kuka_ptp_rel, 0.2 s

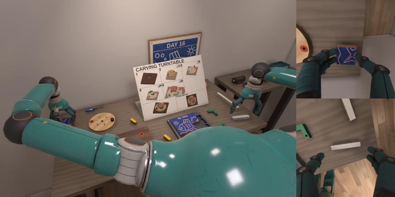R joints 77 93 -41 118 -82 93 -39, 437 -333 884, 0 0 -100, -6 -100 0, 108, tips 0 -63 146, 12 62 147, -12 62 147. L joints 82 103 -64 75 -76 80 93, 483 608 872, 6 3 -100, -15 99 2, 43, tips 0 32 145, 12 -29 147, -12 -29 147. Torso joints 376. Base. Camera -184 195 1471, 80 -3 -59, -7 -100 -4

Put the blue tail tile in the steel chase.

R: PTP_REL {A1 0.02, A2 -0.08, A3 -0.03, A4 -0.07, A5 -0.04, A6 0.03, A7 -0.01}
R: GRIP(108.4)
L: PTP_REL {A1 -1.83, A2 8.45, A3 0.68, A4 15.81, A5 -0.26, A6 -10.51, A7 4.94}
L: GRIP(28.4)
L: SET_thumb({thumb_x 0.0, thumb_y 3.2, thumb_z 0.4})
L: SET_index({index_x 0.0, index_y -2.6, index_z 0.2})
L: SET_middle({middle_x 0.0, middle_y -2.6, middle_z 0.2})
